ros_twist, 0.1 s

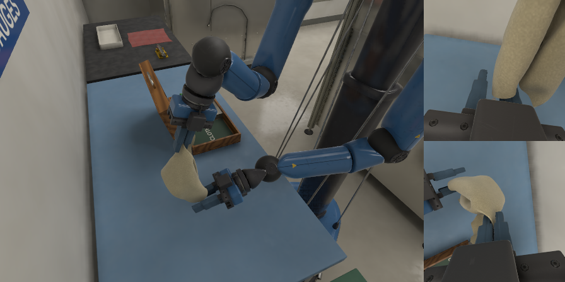R 589 -8 279, 37 -4 -93, 91 -19 37, 6. L 586 50 105, 95 -16 -27, -17 -99 0, 24. Base. Camera 716 393 691, -34 -64 -69, -88 48 -1

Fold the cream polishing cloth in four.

right_twist: {linear: {x: 0.000, y: 0.000, z: 0.000}, angular: {x: 0.00, y: 0.00, z: 0.00}}
right_gripper: {position: 0.003}
left_twist: {linear: {x: 0.004, y: 0.001, z: 0.004}, angular: {x: 0.00, y: 0.00, z: 0.00}}
left_gripper: {position: 0.016}
cmd_vel: {linear: {x: 0.000, y: 0.000}, angular: {z: 0.00}}
